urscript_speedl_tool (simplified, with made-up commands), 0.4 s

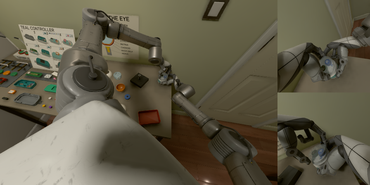R 196 597 563, -76 47 45, 51 0 86, 64, tips 12 8 134, 26 87 135, 7 88 135, -10 45 62. L 191 558 564, 0 100 -1, -81 -1 -59, 58, tips 12 -13 134, 28 -87 135, 8 -87 135, -11 -45 63. Base. Head 50 54. Camera 625, 0 81 58, 100 0 0

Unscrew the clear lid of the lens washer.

right: speedl(in_tool([0.000, -0.001, 0.000, 0.00, 0.00, 0.00]), a=5)
right: rq_move(135)
right: set_thumb([0.000, 0.000, 0.000])
right: set_index([0.000, 0.000, 0.000])
right: set_middle([0.000, 0.000, 0.000])
right: set_ring([-0.002, 0.004, -0.004])
left: speedl(in_tool([-0.001, 0.000, 0.000, 0.01, -0.01, -0.35]), a=5)
left: rq_move(150)
left: set_thumb([0.000, 0.000, 0.000])
left: set_index([0.000, 0.000, 0.000])
left: set_middle([0.000, 0.000, 0.000])
left: set_ring([0.000, -0.002, -0.005])
set_base([0.000, 0.000, 0.000])
set_head([0.00, 0.00])
